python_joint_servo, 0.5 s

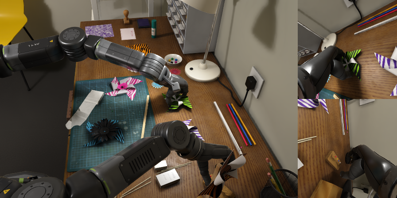R joints 128 34 -112 69 -116 51 -171, 793 -304 813, 28 -55 -79, 89 45 0, 38, tips 15 10 124, 16 83 125, 6 43 75, -10 40 66, -22 39 60. L joints 118 5 -101 47 68 -73 70, 781 72 765, 0 0 -100, -92 -38 0, 29, tips 15 -17 124, 15 -77 126, 6 -44 71, -10 -41 64, -22 -40 57. Torso joints 78. Camera 520 -628 1454, 16 72 -68, 98 -22 0
right.servo_j([2.234, 0.601, -1.959, 1.208, -2.016, 0.895, -2.981])
right.gripper.move(0.038)
right.move_thumb(0.015, 0.010, 0.124)
right.move_index(0.016, 0.083, 0.125)
right.move_middle(0.006, 0.043, 0.075)
right.move_ring(-0.010, 0.040, 0.066)
right.move_little(-0.022, 0.039, 0.060)
left.servo_j([2.067, 0.090, -1.757, 0.829, 1.186, -1.269, 1.219])
left.gripper.move(0.029)
left.move_thumb(0.015, -0.017, 0.124)
left.move_index(0.015, -0.077, 0.126)
left.move_middle(0.006, -0.044, 0.071)
left.move_ring(-0.010, -0.041, 0.064)
left.move_little(-0.022, -0.040, 0.057)
torso.move(0.078)

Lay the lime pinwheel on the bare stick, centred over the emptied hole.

right.servo_j([2.235, 0.601, -1.959, 1.209, -2.016, 0.896, -2.981])
right.move_thumb(0.015, 0.011, 0.124)
right.move_ring(-0.010, 0.040, 0.065)
right.move_little(-0.021, 0.038, 0.059)
left.servo_j([2.123, 0.111, -1.719, 0.862, 1.204, -1.329, 1.186])
left.gripper.move(0.027)
left.move_thumb(0.015, -0.018, 0.124)
left.move_index(0.015, -0.076, 0.126)
left.move_middle(0.006, -0.044, 0.073)
left.move_ring(-0.010, -0.040, 0.065)
left.move_little(-0.021, -0.040, 0.058)
